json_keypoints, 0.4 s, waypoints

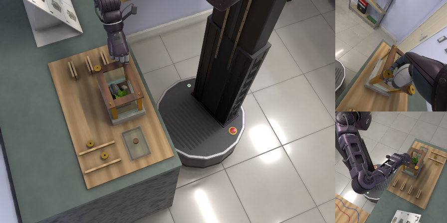R 364 -119 1039, -1 0 -100, 42 91 0, 10, tips 11 25 104, 14 56 105, 6 38 58, -8 34 52, -18 34 47. Base. Camera 697 476 2066, -28 -31 -91, -77 64 2
{"arm": {"points": [364.7, -118.7, 1159.2, 357.8, -132.4, 1039.3, 370.2, -105.2, 1039.2], "thumb": [11.3, 24.5, 104.3], "index": [13.5, 55.8, 105.2], "middle": [5.6, 38.2, 57.8], "ring": [-8.0, 34.3, 51.9], "little": [-18.1, 33.7, 46.8]}, "base": [0.0, 0.0, 0.000]}

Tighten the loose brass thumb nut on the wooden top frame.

{"arm": {"points": [363.5, -118.5, 1159.7, 354.9, -135.8, 1039.7, 370.7, -101.5, 1039.6], "thumb": [12.5, 19.0, 104.4], "index": [12.0, 61.4, 105.4], "middle": [5.6, 38.2, 57.0], "ring": [-8.1, 34.4, 51.7], "little": [-17.7, 33.7, 45.9]}, "base": [-0.3, -0.1, 0.000]}
